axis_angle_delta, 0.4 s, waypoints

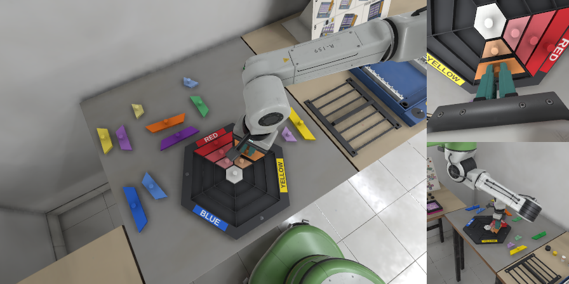R 574 -77 55, 0 0 -100, 97 26 0, 12. Base. Head -45 66. Camera 484 153 607, 29 -29 -91, -71 -71 0

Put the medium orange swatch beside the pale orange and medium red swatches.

position: 0.0 0.0 -1.9; rotation: -0.01 -0.22 -0.97 0.1; gripper: 0.0
base: 0.0 0.0 0.0
